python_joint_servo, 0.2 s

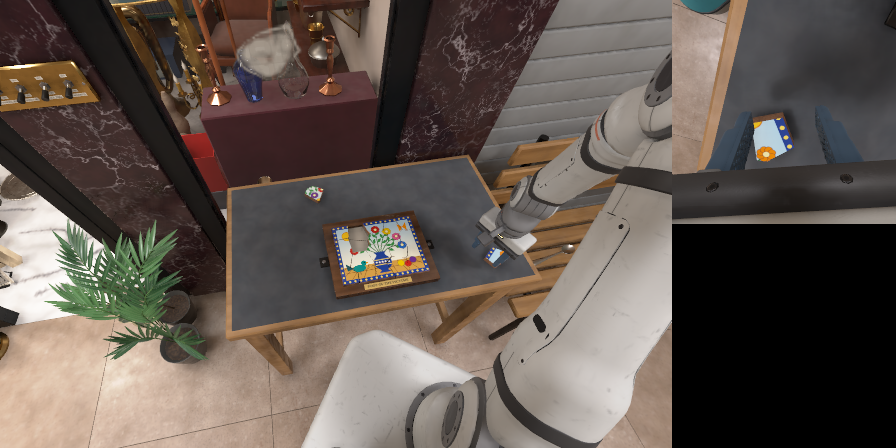R joints -1 33 125 0 21 -152, 483 5 54, 1 0 -100, 47 88 1, 54. Torso joints 501. Base. Head 26 57. Camera -13 181 739, 49 24 -84, 44 -90 0
arm.servo_j([-0.012, 0.571, 2.190, 0.004, 0.371, -2.645])
arm.gripper.move(0.054)
torso.move(0.501)
base.move(0.000, 0.000, 0.000)
head.move(0.460, 0.988)

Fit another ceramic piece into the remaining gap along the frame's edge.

arm.servo_j([0.044, 0.612, 2.140, -0.012, 0.377, -2.656])
head.move(0.457, 0.988)
